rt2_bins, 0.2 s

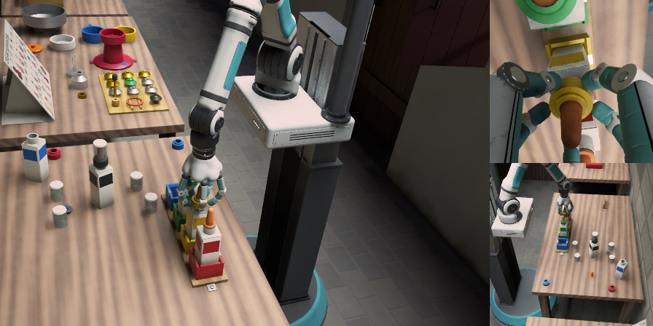R 372 281 182, 0 0 -100, -44 90 0, 45, tips 0 -30 146, 29 -10 146, 18 25 147, -18 25 147, -30 -9 146. Base. Camera 737 1358 1093, -34 -75 -56, -94 34 11

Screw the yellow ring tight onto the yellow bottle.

0 128 128 127 128 126 121 196 128 130 128 127 129 128 127 127 128 129 126 128 129 128 128 128 128 128
